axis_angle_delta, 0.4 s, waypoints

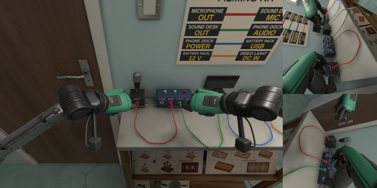R 476 -201 132, 54 -14 -83, 35 94 6, 8, tips 17 31 106, 18 64 108, 6 44 74, -10 40 66, -21 39 59. L 477 77 132, 54 14 -83, -34 94 -6, 8, tips 18 -30 106, 18 -64 108, 7 -43 74, -10 -40 66, -22 -40 59. Base. Head 0 34. Camera 127 0 497, 78 0 -63, 0 -100 0

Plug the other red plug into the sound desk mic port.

done
